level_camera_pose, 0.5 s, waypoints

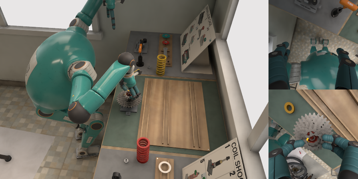R -28 864 854, 4 99 10, 64 5 -77, 43, tips 0 -30 129, 12 30 131, -12 30 131. L -138 707 1327, 0 100 0, 22 0 -98, 126, tips 0 75 145, 12 -74 147, -12 -74 147. Base. Camera 958, 0 70 72, 100 0 0
R493716463504599510564505423043t500500500i500500500m500500500 L465677582500600500522500402126t500500500i500500500m500500500 B500500500

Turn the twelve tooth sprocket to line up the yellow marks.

R493717464504600505600496504027t500504499i500496499m500496499
